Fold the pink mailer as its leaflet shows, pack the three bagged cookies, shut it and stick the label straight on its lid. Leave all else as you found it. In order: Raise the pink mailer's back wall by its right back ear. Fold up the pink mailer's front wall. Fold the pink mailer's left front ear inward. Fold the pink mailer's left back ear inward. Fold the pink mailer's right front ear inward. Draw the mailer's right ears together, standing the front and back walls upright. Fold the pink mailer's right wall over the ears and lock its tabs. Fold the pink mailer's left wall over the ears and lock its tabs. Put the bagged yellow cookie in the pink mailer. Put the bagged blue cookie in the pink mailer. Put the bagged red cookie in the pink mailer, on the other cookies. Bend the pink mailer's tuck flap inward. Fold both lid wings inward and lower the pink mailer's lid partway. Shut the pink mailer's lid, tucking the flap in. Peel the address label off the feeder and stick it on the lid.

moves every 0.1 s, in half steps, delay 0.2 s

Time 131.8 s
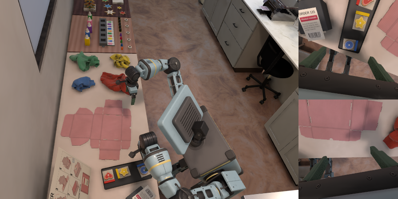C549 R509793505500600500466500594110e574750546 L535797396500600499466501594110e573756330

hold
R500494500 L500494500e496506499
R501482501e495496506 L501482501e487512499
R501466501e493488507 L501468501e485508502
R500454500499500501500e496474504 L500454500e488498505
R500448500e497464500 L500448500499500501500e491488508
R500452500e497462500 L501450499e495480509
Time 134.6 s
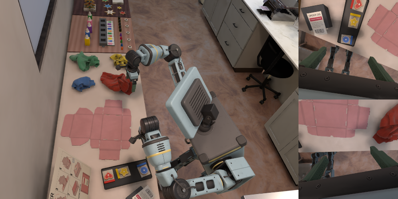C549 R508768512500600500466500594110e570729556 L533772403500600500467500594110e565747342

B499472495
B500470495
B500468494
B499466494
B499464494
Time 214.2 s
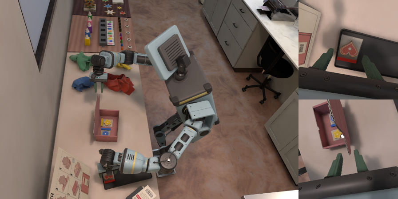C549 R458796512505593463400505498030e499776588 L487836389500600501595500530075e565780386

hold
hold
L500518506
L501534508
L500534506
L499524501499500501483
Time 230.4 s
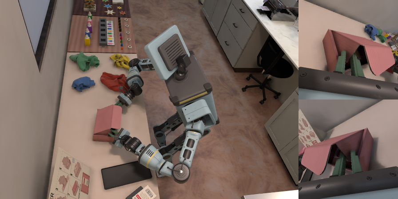C549 R483823498433540438453542578015e517812608 L484822454431540561545458579015e586794379

hold
hold
R500500500
hold
hold
hold
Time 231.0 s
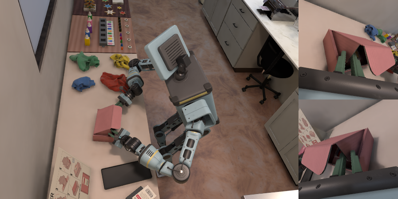C549 R484823497433540438453541578015e517813608 L484822454431540561545458579014e586794379

hold
R496500504500500500514 L497504495500500500509
R493500507
R492500509499502499500
hold
R499500501
R503498503
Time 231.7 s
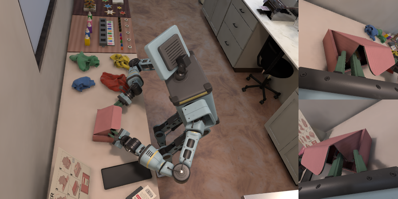C549 R483823498432540438454542578029e517813609 L484822454431539561545458579014e587794379

R510494509
R521488521
R526474528511490499500
R524458530531474498500
R516446525544462496500e458384529
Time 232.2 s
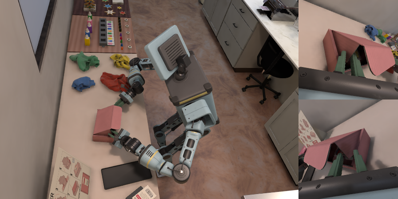C549 R487820502434542438452540578029e518810613 L484822453431539561545458579014e587794379

R493442507545456494500
R471440490541456493500
R468446467539454492540e460422454
R480466435539444492540
R495490410539436489540
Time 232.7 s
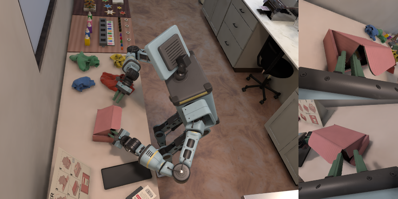C549 R484804501465571439422514561038e507783612 L483822453431540560545459579014e587794379

R502504401536434489540
R504508405531436490528
R503510415523440489500
R504510423518444489500
R502508446511460491500
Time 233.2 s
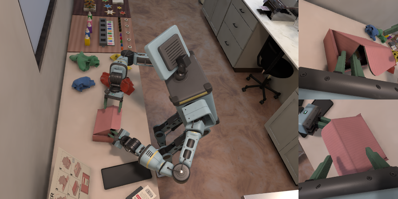C549 R483805478503588452402512515088e499774578 L483822453431540560545459579015e587794379

R500504476
hold
hold
hold
hold
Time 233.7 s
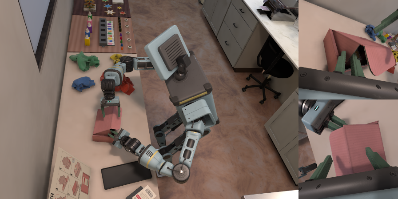C549 R483806471515590458401515499088e499773566 L483822453431540560545458579014e587794379

hold
R500500500
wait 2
R503518497500502503500
R505536494499504504500
R505538494499502504500
R503526497499500504500 L500500500501500499510
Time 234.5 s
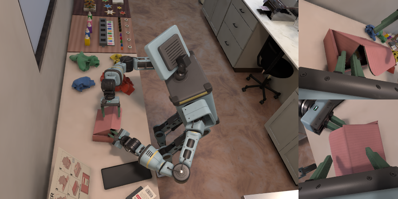C549 R484809471513590458401514500088e499775566 L483822453431540560545459579014e587794379

R500512500500500503500
hold
hold
hold
L503498500
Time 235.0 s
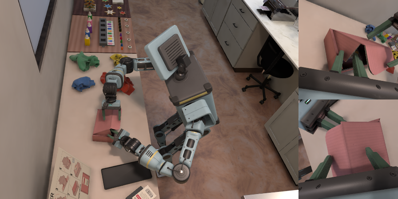C549 R484813470511590458401512500088e499777567 L483822453431540561545458579024e587794379

L507496495
L518490486
L524486476498498496497
L509486463492498469500
L485488457487496443500
R500502500 L454496470482494430497
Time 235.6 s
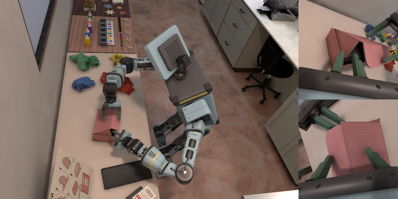C549 R485813470510590458401512500088e499777567 L486819446437552558537455581021e589790377

L433510489479490428500
L428518511477488432497e349460574
L434520527475486438500
L458514524479490457497
L484506512
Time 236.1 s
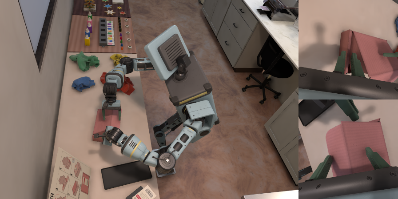C549 R485813470511590458401512500088e499777567 L471822447473588540505460591015e556781393

L497502500497498497497
hold
L499502501500500500497
L499502501
hold
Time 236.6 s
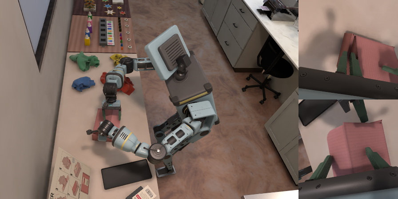C549 R485813470511590458401512500088e499777567 L469823448480591535500464593001e551779398

L500500500
L497506503
L495516509500504500500
L495522509
R500500500500500500497 L496524504
R496500502500502506500 L499528499
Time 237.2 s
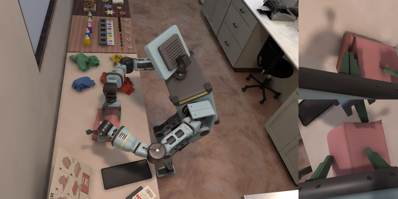C549 R485813470511590458401512500088e499777567 L468826450480591536502464593001e550780399

R493502505501504511491 L500532500
R490508505500504521500 L500526500
R487514502499502531489e497490519 L501528499499500499495
R486514501499502534500e497486513
R486512501500500530489 L501528499
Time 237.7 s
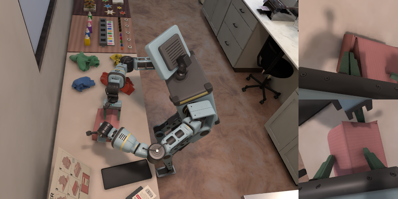C549 R483814471495590457400496503065e499776570 L468828450479591537502463593000e550782399

R484512500503500524500
R484510500501500520490
R484510500501500514489
R487512499501500511500
hold
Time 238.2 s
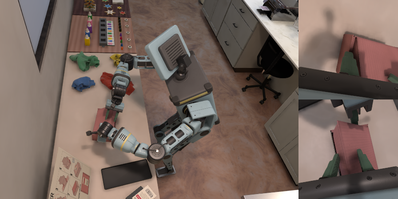C549 R481816471476588458403475502044e499774571 L468828450479591537502463593000e550782399

hold
hold
R493512499500502503497
R494518498500502506500
R500524497
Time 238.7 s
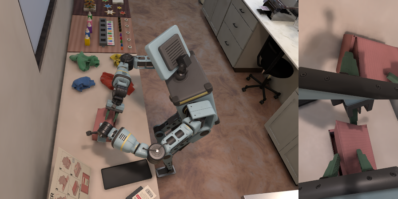C549 R481818471472586458404471503042e499775571 L468828450479591537502463593000e550782399

R504528498501500496500
R507530498502500483500
R505530497501500472503
R504526498501500469500
R504524498501500469510
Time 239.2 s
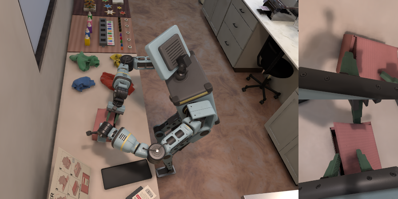C549 R483822471480589458402479503046e499778571 L468828450479591537502463593000e550782399

R507522498499500467500
R511520496499500467506e504516493
R513524498500500470500
R507528498500500476500
R504524498500500484500
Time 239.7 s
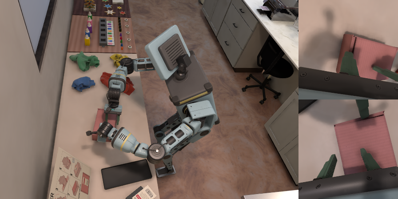C549 R485827471503590457400505503063e500783570 L468828450479591537502463593000e550782399

hold
R504516498
hold
R504512498 L501520493497500497528
R504498498 L505482464499498499500
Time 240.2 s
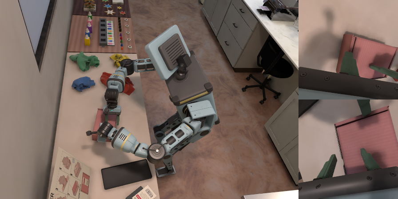C549 R485828471507590457401509503063e500784570 L468828450479591537502463593000e550782399

R501482501502498494460 L516440437499494501500
R490476520497498497460 L542428422502476510500e574468432
R477478541493500502460 L573454423505458515500e615482412
R468488554492502503467 L595484426510450519500e644500413
R462486555490500505500 L606496426513446522500e665502425
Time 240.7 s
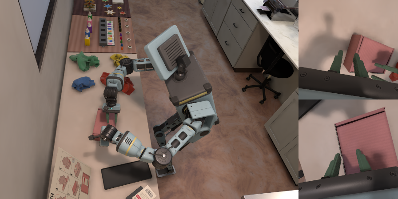C549 R482824477507589455401510503018e499783574 L479817432465588532485460591028e564778386

R462488558492500506500 L614504425517446523500e683490441
R461486559491500508500 L616502426521448524500
R461486559489500506500e507498562 L616502426524450527500
R461488559490500505500 L616504426524450527500
R461488559492502506500 L616504426529452528500
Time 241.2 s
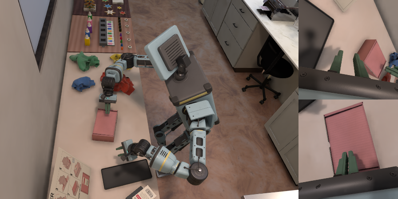C549 R473821491502585448400504502004e501783591 L505817413436573523458441569028e613774371

R462490558492502506500 L614504425531456528500
R474492541493500505500 L616502424533460532500
R490496518 L614502425535462533500
R499502501 L614504425537464533500
R499502499 L614504425538466536500
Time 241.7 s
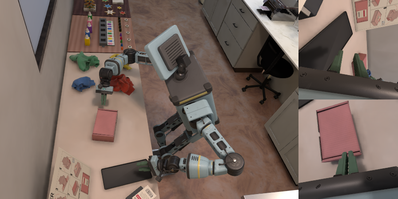C549 R466818504498582442400500503004e504784602 L536818392412547510457414528028e654759384

L595514429539468537500
L567526434539472537500
L534524453527482527500
L511510478511492512500
L500500497
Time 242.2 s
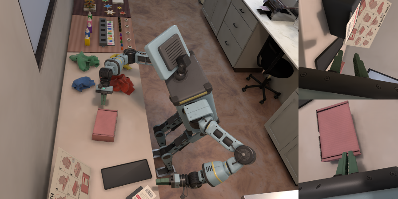C549 R466818503498582443400500503004e503784602 L557822374402518496483402487028e663756391

hold
L499500501500500500500
L494510492
L488522484e485522484
L480524477e480524480
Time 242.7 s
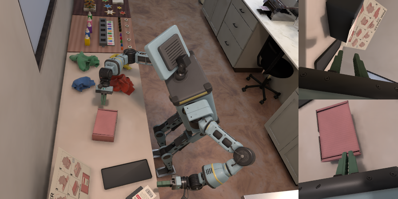C549 R466818503498582443400500503004e503784602 L557824373401516496484402486028e662758390

L476514473e479518481
L473506473
L470502473
L476500479
hold
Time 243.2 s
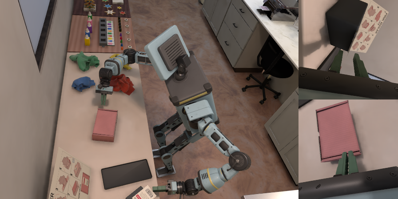C549 R466818503498582443400500503004e503784602 L550826366401516496484402486028e656762385

hold
L501500501500500500490
L500500500
hold
L499500499500500500482
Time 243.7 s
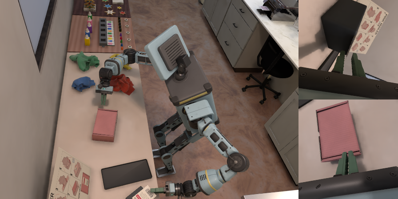C549 R466818503498582443400500503004e503784602 L549826365401516496484402486018e655763384

hold
hold
hold
hold
hold
L500498500
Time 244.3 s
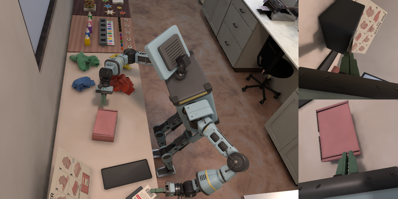C549 R466818503498582443400500503004e503784602 L549825365401515496486402487000e655763384

L500484500
L500442503
L495410512
L474420544500506500500e525476523
L452454575500514500500e507504504
L440480591499518501500e489524488
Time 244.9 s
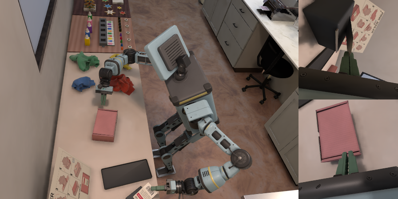C549 R466818503498582443400500503004e503784602 L548812367401517496484402486000e661757389

L438496597499520501500e477536477
L437500602500522500500e469544472
L437500602500522500500
L440502601499522501500
L438502603500522503500
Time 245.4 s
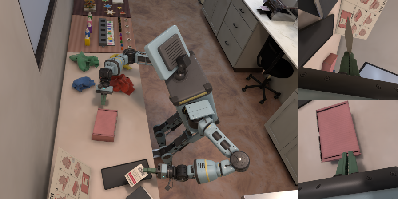C549 R466818503498582443400500503004e503784602 L533808393402516514482402490000e654766383

L438502600499520501500
L435500600499520501500
L437502602499520501500
L438502600499520501500
L438500600499520501500
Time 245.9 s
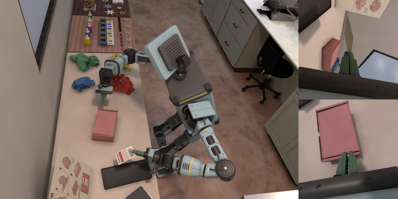C549 R466818503498582443400500503004e503784602 L516808421406514532483402494000e631772374

L438500600500520503500e380514487
L438500600500520503500
L438498597499520501500
L438500600500522503500
L438500600500520503500
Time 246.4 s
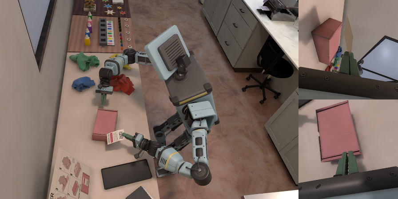C549 R466818503498582443400500503004e503784602 L501809449414513549484401498000e598776372

L439502599500518503500
L441504597500516503500
L451528582500510500500e408516547
L464546562
L482538535
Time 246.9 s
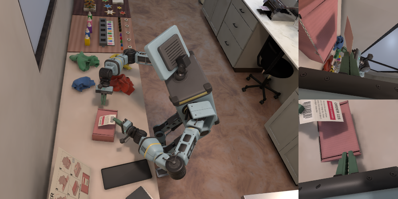C549 R466818503498582443400500503004e503784602 L485810476424511564486401500000e569780383

hold
hold
hold
hold
hold
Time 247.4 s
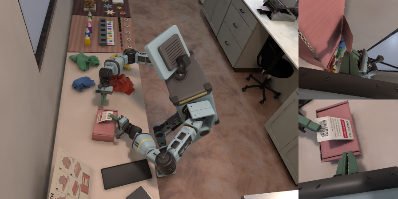C549 R466818503498582443400500503004e504784602 L482816482424511564486401500000e564783387

hold
L500500497
hold
hold
hold
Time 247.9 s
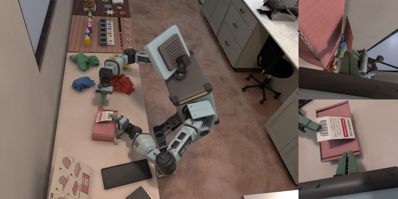C549 R466818503498582443400500503004e504784602 L482816482424511564486401500000e564783387

R498498469 L511516502
R496496438 L520532504
R495496424 L517536502
R494500428e487490433 L510528501
R495512439 L504522501
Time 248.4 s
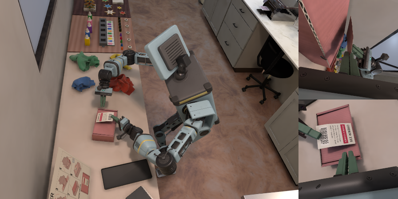C549 R465818495499582443400500503004e501784592 L484820483424511564486401500000e565786387

R497526452 L501514501
R498538475 L500508500
R499540492
R500532500
R500524500
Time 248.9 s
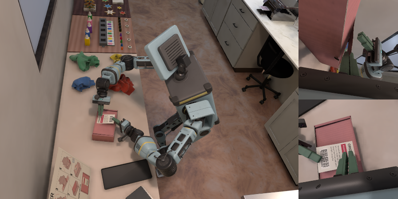C549 R463825483498582443400500503004e500786583 L485824482424511564486401500000e566789387

R500524500
R500524500 L500500500500502500510
R500524500 L500500500500502500508
L500498500
L500498500500500500500
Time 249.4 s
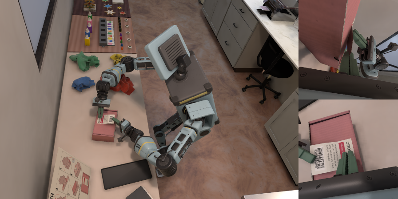C549 R464828483498581442400499503004e501789583 L485824483424511564486401500011e566789387

L504500498
L523498499
L537492498
L526476491503500505500
R500520500 L506462481508500509534
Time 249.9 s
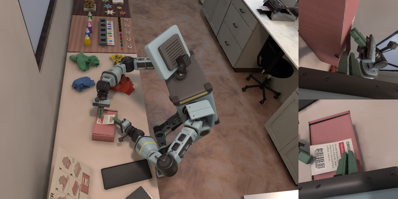C549 R464828483497581441400499503004e501789583 L490823482424511564486401500007e569788385

R500506500 L494456479511500512500
R506488500504500498516 L493454481511500512500e521500489
R531478501 L496454480511500512500
R560474502500500500525e499484526 L497454482508500512500
R567490503 L499472489505500507500
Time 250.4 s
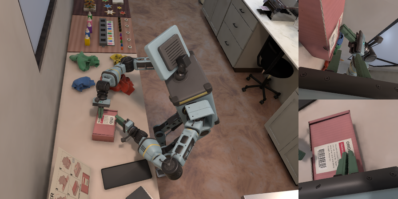C549 R465826482498582443400500503012e500787584 L490813478424499564495400493041e575789382

R557506499
R531522498
R510524498
R501528501
R500528500 L500500500
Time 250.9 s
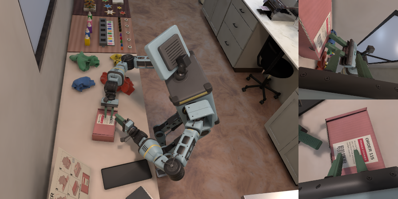C549 R478827482498582443400500503030e501788588 L490808476424494564499401489041e576789381

R501524501
hold
hold
hold
R500524500
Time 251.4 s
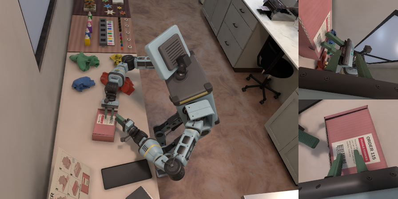C549 R478828482497581441400498503030e502789588 L490808476424494564499401489041e576789381

hold
L496500499
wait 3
R501504501
R502480504504500496530
R500438516
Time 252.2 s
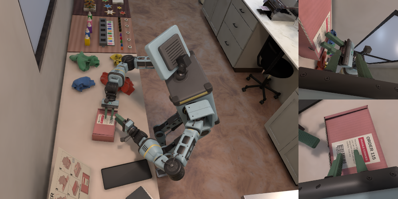C549 R478828482497581441400498503030e501789588 L490808476424494564499401489041e576789381

R501408535e495450530
R502424574e504458568
R502454606e517478595
R500476623e529492609 L499502501
R501482616e534492600
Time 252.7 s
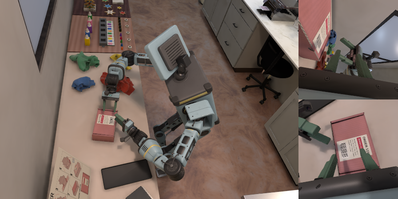C549 R478813494498582443400500503060e503781601 L490808476424494564499401489041e576789381

R503492572
R500498524
R499502501
hold
hold
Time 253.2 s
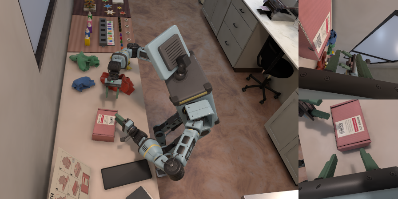C549 R479809513498582442400500503060e508780615 L490808476424494564499401489041e576789381

hold
hold
hold
hold
hold
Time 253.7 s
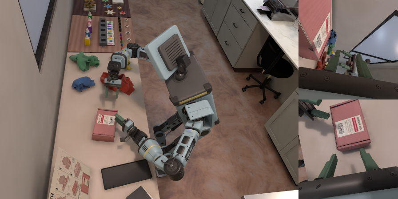C549 R479809513499582443400500503060e508780615 L490808476424494564499401489041e576789381

hold
hold
hold
hold
hold
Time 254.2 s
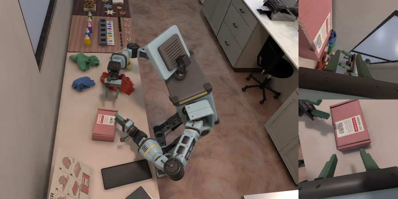C549 R479809513499582443400500503060e508780615 L490808476424494564499401489041e576789381

done
